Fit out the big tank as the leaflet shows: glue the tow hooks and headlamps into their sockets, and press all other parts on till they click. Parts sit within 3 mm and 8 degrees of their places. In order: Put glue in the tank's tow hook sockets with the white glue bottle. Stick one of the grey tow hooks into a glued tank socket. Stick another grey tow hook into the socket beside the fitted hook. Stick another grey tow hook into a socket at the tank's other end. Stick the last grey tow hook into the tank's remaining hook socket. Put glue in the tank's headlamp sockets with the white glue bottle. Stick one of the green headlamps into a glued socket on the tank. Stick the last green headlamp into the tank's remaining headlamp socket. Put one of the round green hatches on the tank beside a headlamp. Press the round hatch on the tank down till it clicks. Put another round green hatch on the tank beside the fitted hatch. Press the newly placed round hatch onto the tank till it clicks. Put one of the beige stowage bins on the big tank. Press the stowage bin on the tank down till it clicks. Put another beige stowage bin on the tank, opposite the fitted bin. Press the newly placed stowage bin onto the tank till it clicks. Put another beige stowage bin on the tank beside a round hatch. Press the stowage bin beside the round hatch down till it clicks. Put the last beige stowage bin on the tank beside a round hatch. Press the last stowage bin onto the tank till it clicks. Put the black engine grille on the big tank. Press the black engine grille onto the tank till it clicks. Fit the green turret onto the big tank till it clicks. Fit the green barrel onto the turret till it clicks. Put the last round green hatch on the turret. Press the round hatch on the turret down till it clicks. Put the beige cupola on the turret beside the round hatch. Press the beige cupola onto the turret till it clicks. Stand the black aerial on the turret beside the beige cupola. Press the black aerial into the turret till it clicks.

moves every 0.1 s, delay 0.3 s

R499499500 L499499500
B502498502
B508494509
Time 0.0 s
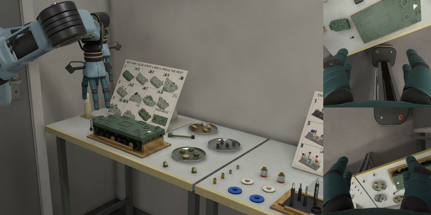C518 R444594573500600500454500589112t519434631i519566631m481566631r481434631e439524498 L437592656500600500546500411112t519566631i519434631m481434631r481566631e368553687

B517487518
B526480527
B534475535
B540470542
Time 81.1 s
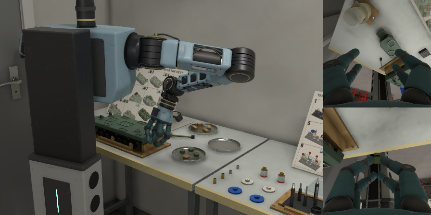C518 R489642606466590474561500421007t519488631i519512631m481506629r481493628e561564573 L413633720499597476600501498069t519543631i519457631m481457631r481542631e360568679

R479498521501494501500
R490500510
hold
hold
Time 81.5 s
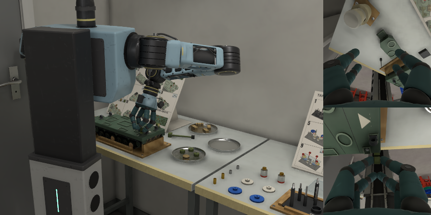C518 R476636622471590467574499432007t519488631i519512631m481506629r481493628e553566599 L413633720499597476600500498069t519543631i519457631m481457631r481542631e360568679

hold
hold
hold
hold
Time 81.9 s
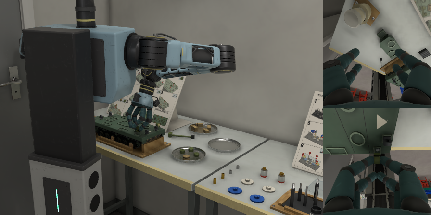C518 R473636624471590467575500434007t519488631i519512631m481506629r481493628e551566603 L413633720499597476600500498069t519543631i519457631m481457631r481542631e359568679

R501500498
hold
hold
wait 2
R500502499501499497500
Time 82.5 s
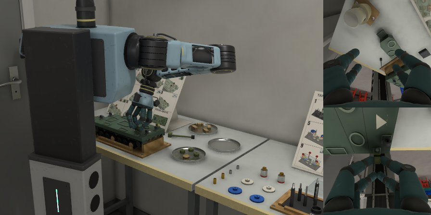C518 R473636624471590467575500434007t519488631i519512631m481506629r481493628e552566603 L413633720499597476600500498069t519543631i519457631m481457631r481542631e359568679

R499504499502498495500
R499505499503498494500
R499505499504499495500
R499504498505500495500
R499503498505500495500
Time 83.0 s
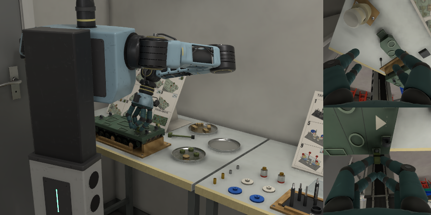C518 R473636624474591468576499435007t519488631i519512631m481506629r481493628e551566604 L413633720499597476600500498069t519543631i519457631m481457631r481542631e359568679

R499503498504500497500
R499503498
R499503497
R499503497
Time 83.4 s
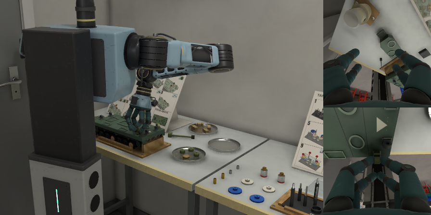C518 R473638624480594473576497435007t519488631i519512631m481506629r481493628e550565606 L413633720499597476600500498069t519543631i519457631m481457631r481542631e360568679

R499503497499500501500
R500503499497500503500
R502502501494500505500
R503502502492500507500
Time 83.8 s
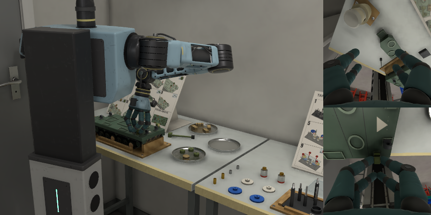C518 R473639624481595474576498435007t519488631i519512631m481506629r481493628e549566606 L413633720499597476600500498069t519543631i519457631m481457631r481542631e360568679

R502502501494500506500
hold
R501501500499500501500
hold
